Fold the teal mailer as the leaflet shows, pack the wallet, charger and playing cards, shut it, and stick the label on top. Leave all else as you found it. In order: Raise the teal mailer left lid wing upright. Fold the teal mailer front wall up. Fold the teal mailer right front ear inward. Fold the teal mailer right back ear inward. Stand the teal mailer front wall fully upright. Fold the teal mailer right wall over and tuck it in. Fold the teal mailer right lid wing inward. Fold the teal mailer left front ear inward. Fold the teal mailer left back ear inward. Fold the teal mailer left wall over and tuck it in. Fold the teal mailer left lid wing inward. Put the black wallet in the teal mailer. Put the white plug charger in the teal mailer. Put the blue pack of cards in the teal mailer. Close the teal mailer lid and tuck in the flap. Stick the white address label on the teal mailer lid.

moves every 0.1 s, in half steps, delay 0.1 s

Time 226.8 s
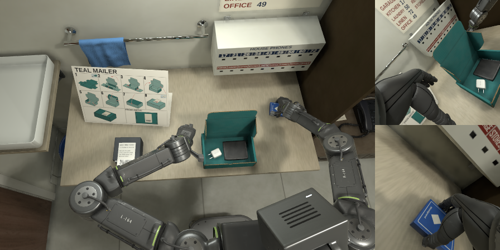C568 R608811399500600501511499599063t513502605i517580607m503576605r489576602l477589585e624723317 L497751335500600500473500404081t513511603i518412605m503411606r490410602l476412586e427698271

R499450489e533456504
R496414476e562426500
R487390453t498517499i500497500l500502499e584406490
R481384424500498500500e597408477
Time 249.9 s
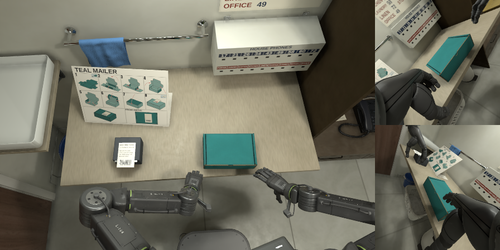C568 R577785297486599499435492576081t512469589i518610589m503611591r489612587l474605569e658707254 L505784300500600500472500404044t513489604i518432605m503433605r490431602l477430591e426716270

hold
hold
hold
hold
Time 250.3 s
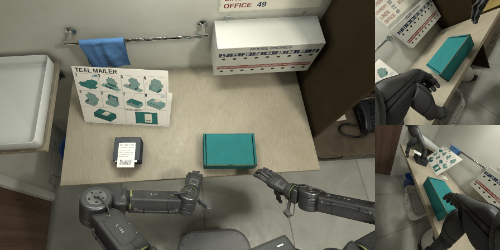C568 R576785296487599500435491576081t512469589i518610589m503611591r489612587l474605569e658707254 L504783299500600500472500404044t513489604i518432605m503433605r490431602l477430591e426716269

hold
hold
hold
hold
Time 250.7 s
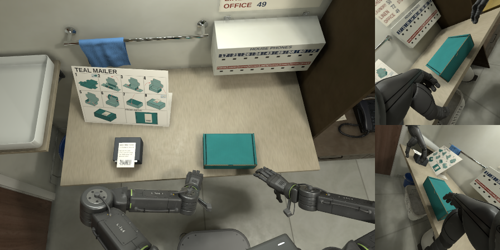C568 R576785296487599500435491576081t512469589i518610589m503611591r489612587l474605569e658707254 L505783299500600500472500404044t513489604i518432605m503433605r490431602l477430591e426716269

hold
hold
L456500502515496497500
L412502505532492496500
L376502505546488495500
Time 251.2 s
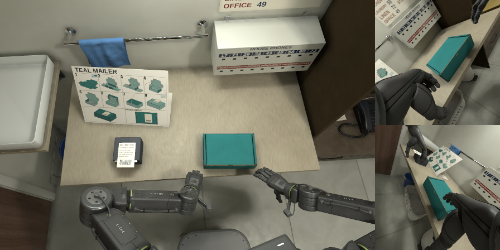C568 R576785296486599500435491576081t512469589i518610589m503611591r489612587l474605569e658707254 L502783300500600503473503404044t513489604i518432605m503433605r490431602l477430591e422716265

L358504504552486494500e418486361
L353504504553484492500e433480363
L353506504555486494500e446474374
L354506506555486494500
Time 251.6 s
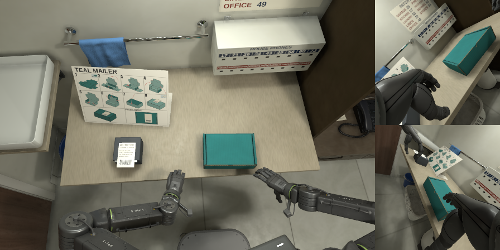C568 R576785296487599500435491576081t512469589i518610589m503611591r489612587l474605569e658707254 L482784302503596529481530406044t513489604i518432605m503433605r490431602l477430591e411713244

L354506506555486494500
L356506507555486494500
L356506507555486494500
L356506507555486494500
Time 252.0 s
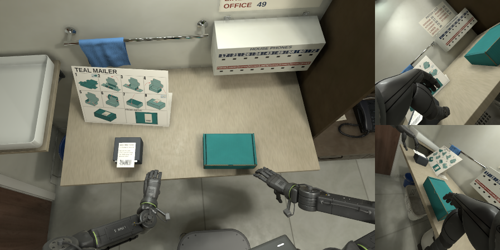C568 R576785296487599500435491576081t512469589i518610589m503611591r489612587l474605569e658707254 L456785305502581558491558419044t513489604i518432605m503433605r490431602l477430591e407711231

L359506507555488494500
L360506508555488494500
L367506509552488494500
L403502507539490494500
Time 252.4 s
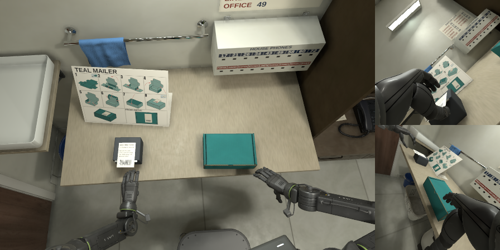C568 R576785296487599500435491576081t512469589i518610589m503611591r489612587l474605569e658707254 L434785307500562579498579438044t513489604i518432605m503433605r490431602l477430591e408713230

L445500503524494496500
hold
hold
hold
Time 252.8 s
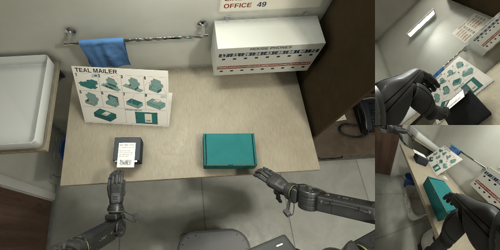C568 R576785296487599500435491576081t512469589i518610589m503611591r489612587l474605569e658707254 L427785308499553585501585447044t513489604i518432605m503433605r490431602l477430591e408716231

hold
hold
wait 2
L504498498
hold
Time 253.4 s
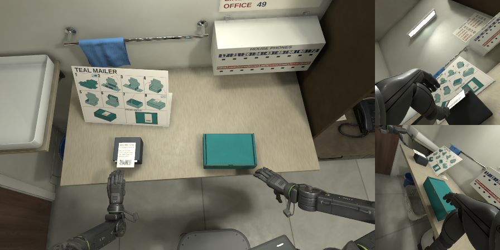C568 R576785296487599500435491576081t512469589i518610589m503611591r489612587l474605569e658707254 L427785308499553585501585447044t513489604i518432605m503433605r490431602l477430591e408716231

hold
hold
hold
L501516511t500494500i500506500m500505500r500506500l500507501
L502532525500498500500t500489500i500511500m500511500r500511500e514536517
